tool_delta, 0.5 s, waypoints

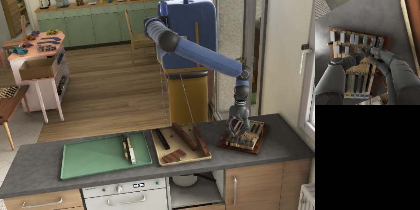R 368 1049 1636, -9 100 -4, -92 -7 39, 13, tips 0 -18 177, 15 18 178, -15 17 178. Base. Camera 1131, -4 45 89, 100 8 0

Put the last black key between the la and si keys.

R504508474500501499506t500497500i500502500m500503500
